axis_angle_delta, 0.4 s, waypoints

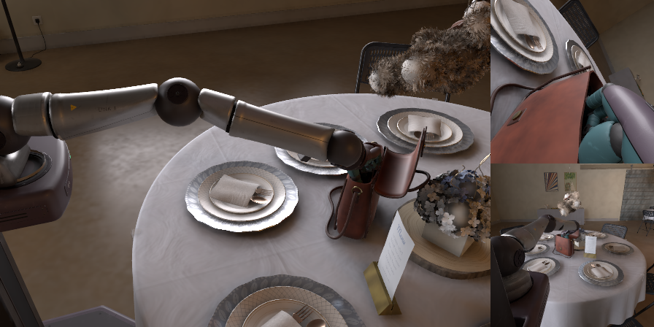R 843 -113 138, 35 -3 -94, 61 77 21, 17, tips 15 24 124, 15 69 125, 7 43 73, -10 41 64, -22 40 58. Camera 287 -842 788, 26 78 -57, 95 -32 -1

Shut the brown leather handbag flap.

position: -0.4 0.0 1.7; gripper: 1.8; thumb: 0.0 0.0 0.0; index: 0.0 0.0 0.0; middle: 0.0 0.1 0.1; ring: 0.0 0.0 0.2; little: 0.0 -0.1 0.1
